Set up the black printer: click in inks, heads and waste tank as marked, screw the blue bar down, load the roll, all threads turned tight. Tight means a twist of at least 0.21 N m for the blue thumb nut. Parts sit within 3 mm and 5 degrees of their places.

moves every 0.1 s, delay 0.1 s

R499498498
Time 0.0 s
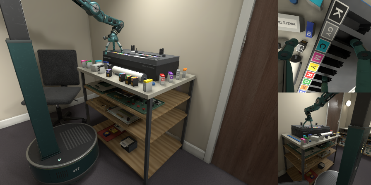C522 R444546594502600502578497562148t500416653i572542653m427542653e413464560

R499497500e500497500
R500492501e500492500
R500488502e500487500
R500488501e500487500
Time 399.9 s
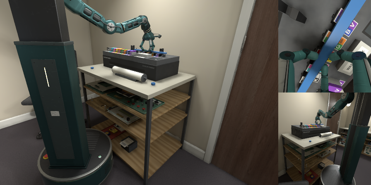C522 R520541560503599488429493429028t500474636i518510635m482510635e448496526

R499502500i500494498m501494498
Ri500494498m501494498
Ri500494498m501494498
Ri500494498m501494498
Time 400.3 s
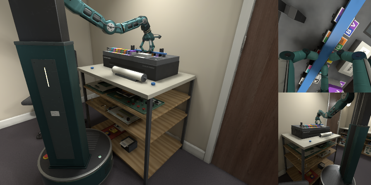C522 R520542560503599488429493429029t500474635i518510635m482510635e448496526

Ri500494498m501494498
Rt500505497i500497499m501496499
Rt500501500i500499500m500499500
Rt500499500i501500500m499500500
R500500500t500498500i502501500m498501500
Rt500498500i502501500m498501500
Rt500497500i503502500m497502500
Rt500493502i508505501m492505501
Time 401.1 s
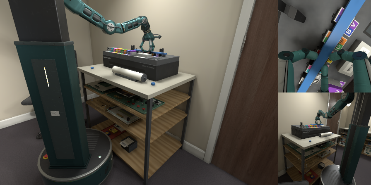C522 R520542560503599488430493429033t500472635i520511635m480511635e448496526

Rt500492503m492505501
Rt500493504m494503501
Ri503502501
R500501500t500495504
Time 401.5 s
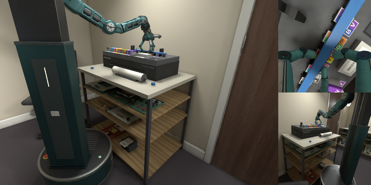C522 R520541560503599488430494429048t500466637i527516636m472516636e448496526

R500499500t500496503m499500501
R500495500
R501488501t500503499
R500486500t500505497
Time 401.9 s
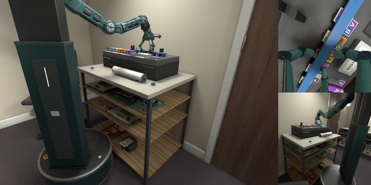C522 R520540560503599488430493429052t500462640i528516637m472516637e448496526

R499491500
hold
hold
hold
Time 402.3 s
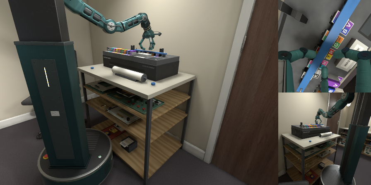C522 R520537561503599488429493429049t500468637i528516637m472516637e449495526

hold
R500490499
R500481499
R500475500
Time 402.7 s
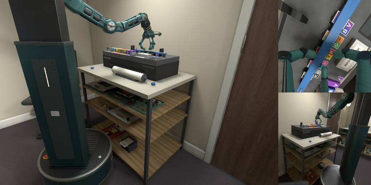C522 R520533560503599488430493429049t500468637i528516637m472516637e449494527

R500478500
R500486500
hold
hold
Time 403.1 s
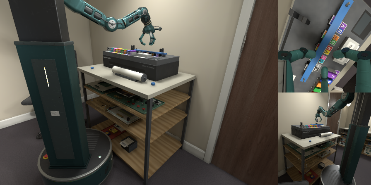C522 R520527560503599488429493429049t500468637i528516637m472516637e451492527

hold
Rt500498502i502501502m498501502
Rt500487510i511507510m489506510
Rt500472515i528516516m473516516
Rt500457513i536521513m464521513
Rt500466506i532518505m468518505
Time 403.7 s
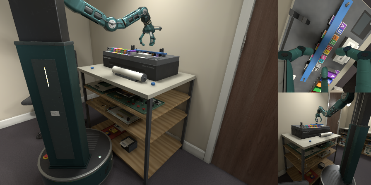C522 R520527560503599488429493429106t500439653i553531653m447531653e451492527

Rt500477499i520511499m480511499
Rt500490498
hold
hold
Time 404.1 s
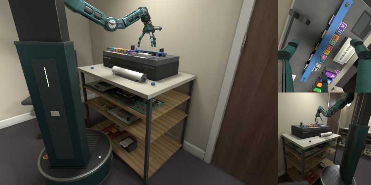C522 R520527560503599488430493429148t500416652i572542652m428542653e451492527

hold
hold
R494499501500497500500t500509500i495497500m505497500
R489499502500492499500t500513500i490494500m510494500
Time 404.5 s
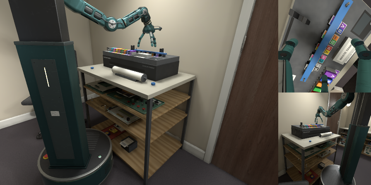C522 R520527560503599488430493429148t500416652i573542652m427542652e450492527

R485499503500489498500t500512500i490494500m510494500
R483500502499487498500t500508500i490494500m510494500
R480499502499485497500t500505500i490494500m510494500
R478500503499484497500t500504500i490494500m510494500
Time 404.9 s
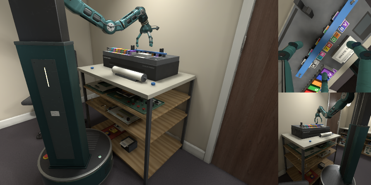C522 R514527562508599488442494419122t500431653i560535653m440535653e446499527

R477500503500483496500t500505500i490494500m510494500
R476500503500482496500t500507500i490494500m510494500
R475499502499481495500t500508500i490494500m510494500
R475499502499481495500t500509500i490494500m510494500
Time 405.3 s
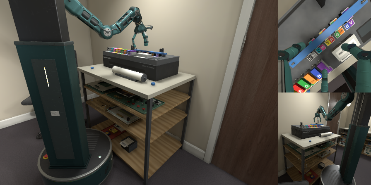C522 R504526563517598490464497407098t500438653i547527653m453527653e439507525

R475500502499482494500t500509500i490494500m510494500
R476501502499482494500t500509500i490494500m510494500
R476501502499482493500t500508500i489494500m511494500
R477501502500482493500t500510500i489494500m511494500
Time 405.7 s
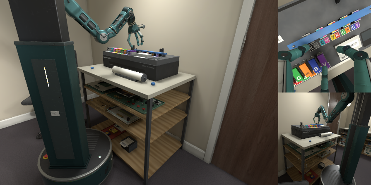C522 R493526565530595496493497400069t500450653i534520653m466520653e432514523

R477501501500483493500t500512500i495497500m505497500
R477501501499483493500t500512500i495497500m505497500
R477501502499483492500t500512500
R478502502499483491500t500502499i496498499m504498499
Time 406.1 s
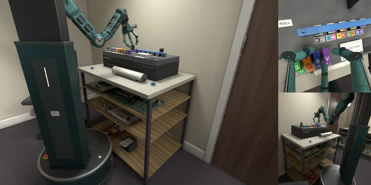C522 R485527566539592502515496401050t500463653i527516653m473516653e425520521

R478503501498483491500t500505498i491495497m509495497
R479504501498483491500t500504500i499500500m501500500
R479504501498483491500t500505499i497498499m503498499
R479505501498483490500t500499501i504502501m496502501
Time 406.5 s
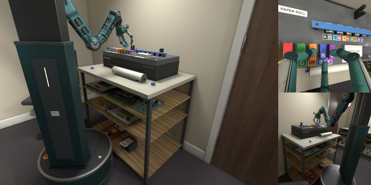C522 R477528567550586511538490408038t500469652i522513651m478513651e417525518

R480505501498483490500t500499500i501501500m499501500
R480506501497484490500t500501501i503502501m497502501
R481507501497484490500
R481508501496484490500
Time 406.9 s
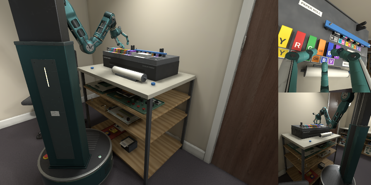C522 R468530568558579521556479420041t500470652i524514652m476514652e409530513

R482508500496484490500
R482509500496485490500
R483510501495485489500
R483509501495484489500
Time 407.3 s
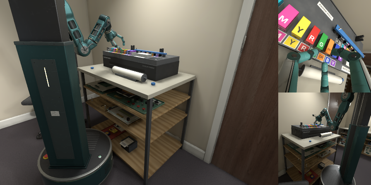C522 R461533568564571530569466436042t500471653i525515652m475515652e400533508

R483509501495484490500
R484510500494484490500
R485510500494485490500
R485510500494485490500
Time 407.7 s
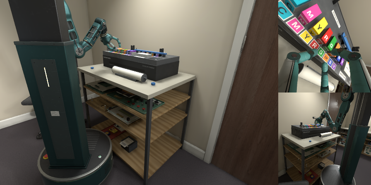C522 R454537569566564539575450457042t500471653i525515652m475515652e394535503

R485509501494485490500
R486509501494484490500
R487509501494484490500
R488510501493485490500
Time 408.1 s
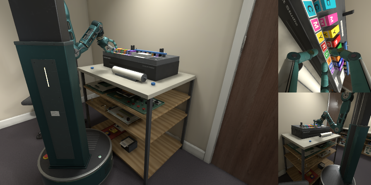C522 R448541570564558550573435481042t500471653i525515652m475515652e388536499

R487509501493485491500
R487509501493484491500
R488509502493484491500
R489509502493484491500
